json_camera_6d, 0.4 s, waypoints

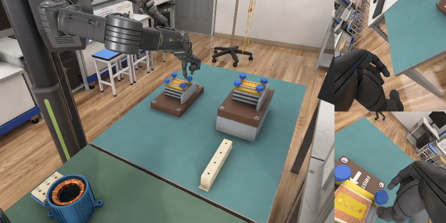R 96 -164 1057, 3 82 58, 62 -47 63, 22, tips 12 15 104, 13 63 105, 5 37 62, -8 34 55, -18 33 50. L -32 -442 1364, 4 81 58, -96 -13 25, 16, tips 14 -20 90, 14 -59 92, 5 -36 62, -8 -34 55, -18 -33 50. Base. Camera 617, -3 -81 -58
{"right": {"position": [0.096, -0.164, 1.057], "rotation": [-0.784, -0.336, 0.521, 0.620, -0.472, 0.627], "gripper": 0.022, "thumb": [0.012, 0.015, 0.104], "index": [0.013, 0.063, 0.105], "middle": [0.005, 0.037, 0.062], "ring": [-0.008, 0.034, 0.055], "little": [-0.018, 0.033, 0.050]}, "left": {"position": [-0.032, -0.442, 1.364], "rotation": [-0.276, 0.568, -0.775, -0.960, -0.132, 0.245], "gripper": 0.016, "thumb": [0.014, -0.020, 0.090], "index": [0.014, -0.059, 0.092], "middle": [0.005, -0.036, 0.062], "ring": [-0.008, -0.034, 0.055], "little": [-0.018, -0.033, 0.050]}, "base": [0.000, 0.000, 0.000]}

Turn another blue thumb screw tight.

{"right": {"position": [0.099, -0.151, 1.071], "rotation": [-0.829, -0.300, 0.472, 0.558, -0.497, 0.664], "gripper": 0.023, "thumb": [0.012, 0.015, 0.104], "index": [0.013, 0.063, 0.105], "middle": [0.005, 0.037, 0.062], "ring": [-0.008, 0.034, 0.055], "little": [-0.018, 0.033, 0.050]}, "left": {"position": [-0.032, -0.442, 1.363], "rotation": [-0.276, 0.568, -0.775, -0.960, -0.132, 0.245], "gripper": 0.015, "thumb": [0.014, -0.019, 0.090], "index": [0.015, -0.058, 0.092], "middle": [0.006, -0.036, 0.062], "ring": [-0.008, -0.034, 0.055], "little": [-0.018, -0.033, 0.049]}, "base": [0.000, 0.000, 0.000]}
